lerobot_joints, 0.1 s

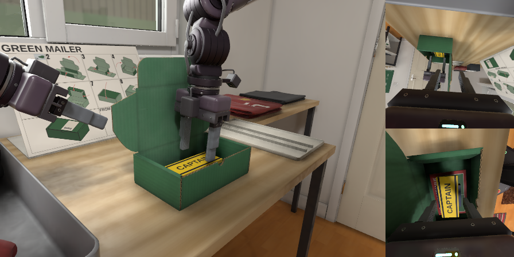R joints 76 20 -108 92 -64 -15 71, 424 -40 67, 4 4 -100, -100 2 -4, 64. L joints 58 57 -84 83 -41 41 28, 489 157 156, 0 -86 -50, 100 0 0, 45. Torso joints 789. Base. Camera 78 354 276, 64 -70 -30, -73 -68 4
{"right_j1.pos": 75.6, "right_j2.pos": 20.2, "right_j3.pos": -108.1, "right_j4.pos": 91.6, "right_j5.pos": -63.9, "right_j6.pos": -15.5, "right_j7.pos": 70.8, "right_grip.pos": 58, "left_j1.pos": 57.6, "left_j2.pos": 57.3, "left_j3.pos": -83.8, "left_j4.pos": 82.9, "left_j5.pos": -41.3, "left_j6.pos": 40.9, "left_j7.pos": 28.3, "left_grip.pos": 41, "t1.pos": 789.4, "forward.pos": 0.0, "left.pos": 0.0, "turn_left.pos": 0.0}

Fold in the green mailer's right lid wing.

{"right_j1.pos": 77.5, "right_j2.pos": 30.2, "right_j3.pos": -106.6, "right_j4.pos": 99.6, "right_j5.pos": -60.2, "right_j6.pos": -11.9, "right_j7.pos": 67.5, "right_grip.pos": 58, "left_j1.pos": 57.6, "left_j2.pos": 57.3, "left_j3.pos": -83.8, "left_j4.pos": 83.1, "left_j5.pos": -41.3, "left_j6.pos": 40.7, "left_j7.pos": 28.4, "left_grip.pos": 41, "t1.pos": 789.3, "forward.pos": 0.0, "left.pos": 0.0, "turn_left.pos": 0.0}
